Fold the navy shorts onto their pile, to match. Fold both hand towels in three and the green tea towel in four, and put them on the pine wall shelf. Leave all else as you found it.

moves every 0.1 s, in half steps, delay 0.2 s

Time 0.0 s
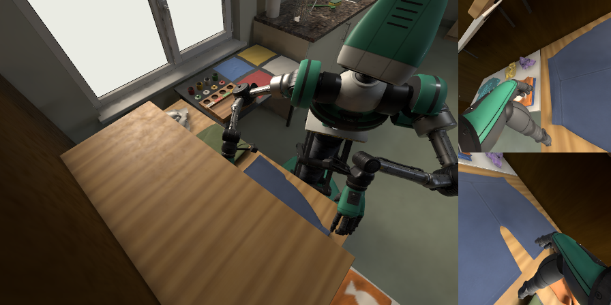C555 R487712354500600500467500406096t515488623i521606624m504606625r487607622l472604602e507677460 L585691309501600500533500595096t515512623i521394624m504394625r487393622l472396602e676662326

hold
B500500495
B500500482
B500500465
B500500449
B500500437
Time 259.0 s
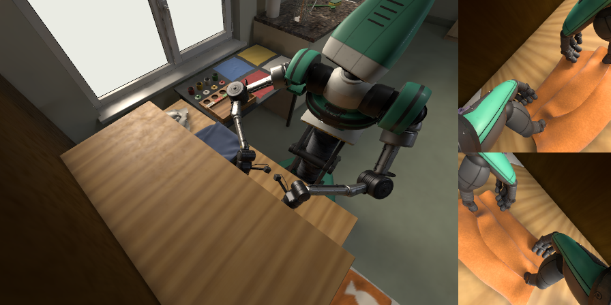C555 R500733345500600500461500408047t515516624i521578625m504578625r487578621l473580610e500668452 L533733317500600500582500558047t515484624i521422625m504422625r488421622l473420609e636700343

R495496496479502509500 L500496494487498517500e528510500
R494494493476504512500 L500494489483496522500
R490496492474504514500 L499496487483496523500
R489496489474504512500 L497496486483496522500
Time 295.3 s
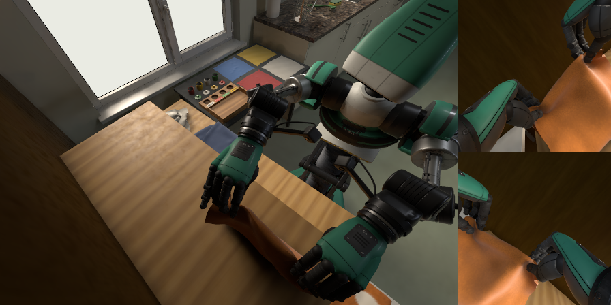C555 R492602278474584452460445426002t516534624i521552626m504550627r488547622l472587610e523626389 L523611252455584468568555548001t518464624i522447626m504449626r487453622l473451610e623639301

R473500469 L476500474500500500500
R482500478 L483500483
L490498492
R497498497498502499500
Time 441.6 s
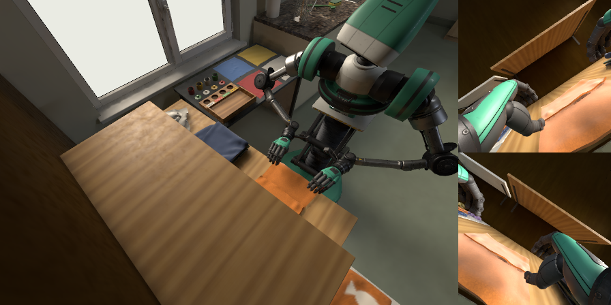C555 R548724388459558430468419451044t515517624i521576625m504576625r488576622l473579609e540692508 L585724354434559454547580536043t515482624i521424625m504424625r487424621l472421609e707693364

R526506527493500506500 L527508525493500508500
R524506526491500507500 L527510525493500508500
R521508525491500507500 L526510522493500506500
R518510522493500506500 L523510519493500506500
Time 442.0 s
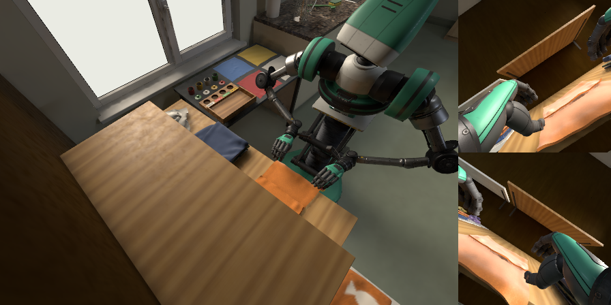C555 R553724392457554428472416455044t515517624i521576625m504576625r488576622l473579609e542692511 L589725359431554452543584532043t515482624i521424625m504424625r487424621l472421609e710692366

R515508516496500505500e502502501 L516508515494500504500
R511506511 L511506511
L504502506497500501500
R501500503
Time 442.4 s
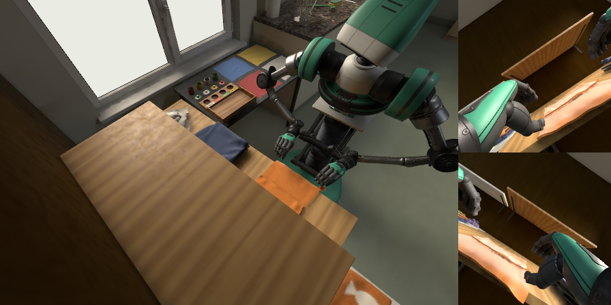C555 R556726396455549426475413458044t515517624i521576625m504576625r488576622l473579609e543693511 L593726362430550450541587529043t515482624i521424625m504424625r487424621l472421609e712692368

hold
hold
hold
B496500500
B484500500
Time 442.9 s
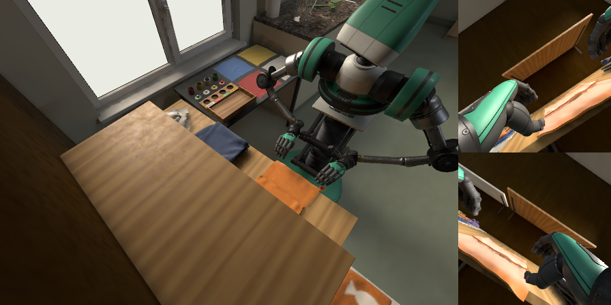C555 R556726396455549426475413458044t515517624i521576625m504576625r488576622l473579609e543693511 L593726362429549449540587528043t515482624i521424625m504424625r487424621l472421609e712693368

B472500500
R506496507497500501500 B470500500
B479500500
hold
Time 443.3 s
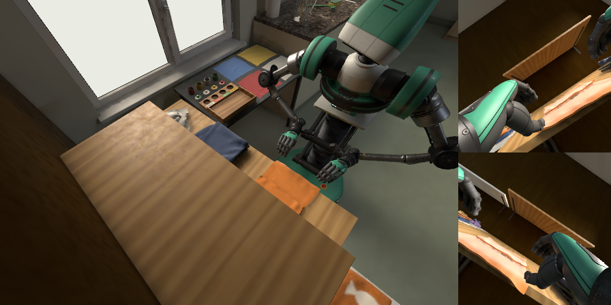C555 R562726403455549426475413458044t515517624i521576625m504576625r488576622l473579609e549693518 L599726369429549449540587528043t515482624i521424625m504424625r487424621l472421609e718693374

hold
hold
hold
hold
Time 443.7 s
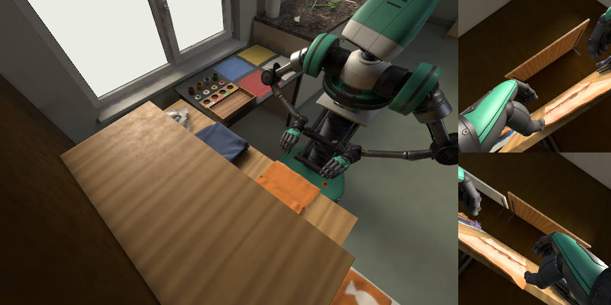C555 R563727404455549426474413458044t515517624i521576625m504576625r488576622l473579609e551693519 L600727369430550449541587529043t515482624i521424625m504424625r487424621l472421609e719693376

hold
hold
hold
L500500500
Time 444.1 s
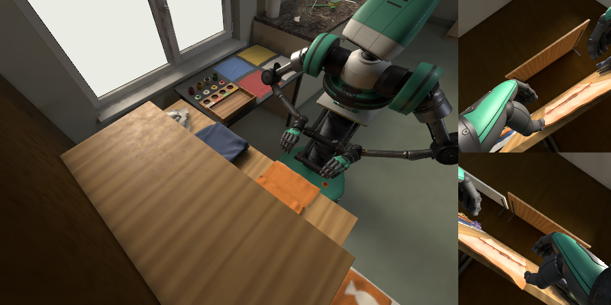C555 R564726404455549425475413458044t515517624i521576625m504576625r488576622l473579609e551693520 L601726370429549449540587528043t515482624i521424625m504424625r487424621l472421609e719693376

hold
Lt500503500i500497500m500497500r500497500l500497500
R500504500 L498504499503500499500t500505500i500496500m500496500r500495500l500496500
R499510497497502501500 L497510497503498497500i500496500m500496500r500496500
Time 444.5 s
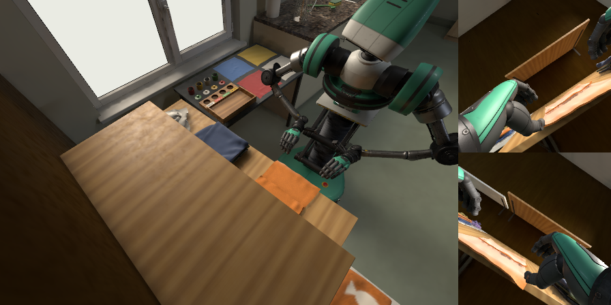C555 R564726404455549425475413458044t515517624i521576625m504576625r488576622l473579609e551693519 L601726370429549449540587528044t515482624i521424625m504423625r487423621l472421609e719693376

R500518496 L496516494504498495500
R498522495497504503500 L496520494507496494500
R496526492495504502500 L494524493508496495500
R496530492494504504500 L492526493509496493500
